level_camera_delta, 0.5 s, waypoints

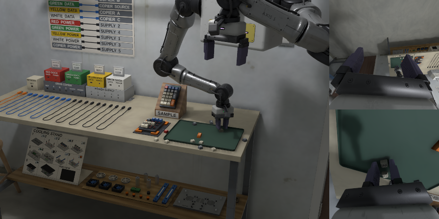R 288 765 1815, 0 100 0, -96 0 -26, 27. L 175 263 1125, 0 100 0, -79 0 62, 94. Base. Camera 800, 0 35 94, 100 -1 0

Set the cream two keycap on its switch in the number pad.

R500514500500500500488 L500500500 B500500500
